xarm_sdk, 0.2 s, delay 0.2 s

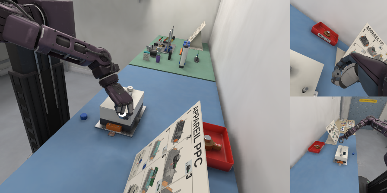R 556 -185 977, 1 0 -100, 99 -13 1, 17, tips 13 23 104, 20 52 105, 5 54 105, -8 35 48, -18 35 43. Base. Camera 806 -632 1358, -31 80 -50, 90 42 11
arm.set_servo_cartesian([555.6, -184.7, 977.5, 179.7, 0.0, 82.8])
arm.set_gripper_position(183)
arm.move_thumb(12.8, 22.9, 104.5)
arm.move_index(20.5, 52.0, 104.8)
arm.move_middle(5.5, 53.6, 105.3)
arm.move_ring(-8.0, 34.8, 47.5)
arm.move_little(-18.2, 35.0, 42.8)
base.move(0.0, 0.0, 0.0)

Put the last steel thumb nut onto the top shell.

arm.set_servo_cartesian([525.8, -157.9, 991.9, 180.1, -0.2, 110.1])
arm.set_gripper_position(28)
arm.move_thumb(13.8, 38.6, 99.6)
arm.move_index(18.5, 46.1, 103.1)
arm.move_middle(4.6, 44.5, 101.3)
arm.move_ring(-9.0, 35.7, 46.7)
arm.move_little(-17.7, 34.3, 43.2)
base.move(0.1, 0.1, 0.0)
